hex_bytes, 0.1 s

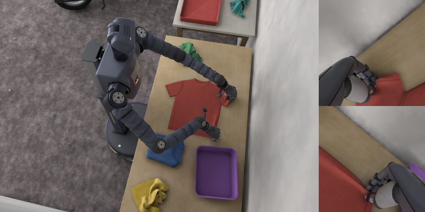R 314 1586 583, 1 100 1, 97 0 -23, 5, tips 14 35 125, 21 54 126, 4 56 125, -12 56 122, -27 57 109. L 456 1589 849, 1 100 -1, -97 1 23, 0, tips 15 -46 119, 20 -58 124, 4 -55 123, -12 -56 122, -28 -58 109. Base. Camera 2382, -2 89 45, 100 2 0

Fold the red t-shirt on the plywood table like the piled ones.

8027F97FF800800800FFF8048168078007EC8018007ED8018007E78008037E78007FE80A803800800800FFF80080080080080080080080080080080F8007FE80F800800800800
